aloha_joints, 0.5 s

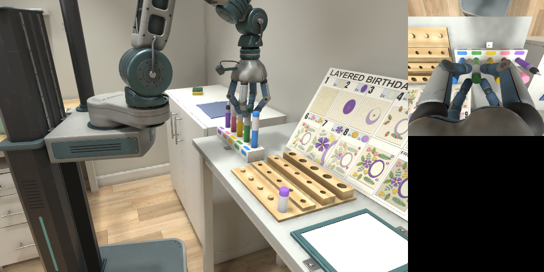R joints 43 -64 8 120 0 52 -38, 480 -2 150, 0 0 -100, 52 85 0, 31, tips 0 -25 157, 25 0 157, 0 25 157, -25 0 157. Torso joints 592. Base. Camera 255 -813 406, 9 92 -38, 99 -11 -3
[0.755, -1.113, 0.132, 2.098, 0.000, 0.911, -0.667, 0.19, 0.000, -0.025, 0.157, 0.025, 0.000, 0.157, 0.000, 0.025, 0.157, -0.025, 0.000, 0.157, 0.592, 0.000, 0.000, 0.000]

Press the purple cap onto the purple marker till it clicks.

[0.855, -1.132, 0.073, 2.003, -0.001, 1.066, -0.747, 0.21, 0.000, -0.027, 0.157, 0.026, 0.000, 0.157, 0.000, 0.027, 0.157, -0.027, 0.000, 0.157, 0.592, 0.000, 0.000, 0.000]
